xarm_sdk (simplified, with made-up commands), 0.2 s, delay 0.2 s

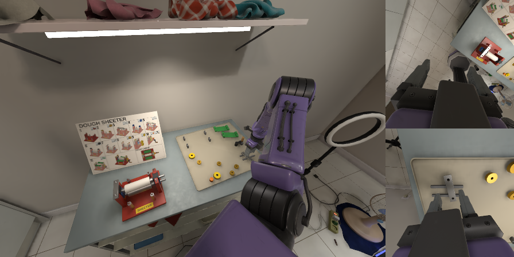R 242 -663 64, 0 0 -100, 18 98 0, 44. L 550 301 475, 0 0 -100, 0 -100 0, 94. Base. Head -42 42. Camera 112 -56 717, 55 -50 -67, -67 -74 0
right.set_servo_cartesian([241.9, -663.0, 63.8, -179.9, 0.0, 169.7])
right.set_gripper_position(394)
left.set_servo_cartesian([549.7, 300.6, 474.9, -180.0, 0.0, 0.0])
left.set_gripper_position(850)
base.move(0.0, 0.0, 0.0)
head.move(-42.4, 41.9)

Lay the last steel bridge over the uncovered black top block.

right.set_servo_cartesian([242.9, -660.8, 29.9, -180.0, 0.1, 171.9])
left.set_servo_cartesian([549.6, 300.7, 475.1, -180.0, 0.0, 0.0])
head.move(-42.3, 41.9)
